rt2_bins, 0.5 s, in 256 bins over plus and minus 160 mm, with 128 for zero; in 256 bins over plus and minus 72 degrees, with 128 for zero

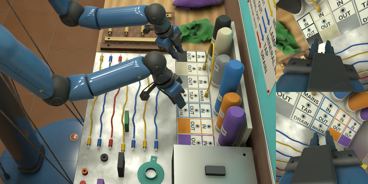R 612 -74 95, 40 0 -91, 61 -74 27, 24. L 609 169 95, 41 3 -91, -56 -78 -28, 24. Base. Camera 528 -812 1111, -5 61 -79, 100 6 -2

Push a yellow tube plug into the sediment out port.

0 77 72 129 96 161 152 189 75 144 128 159 163 102 189 128 128 128
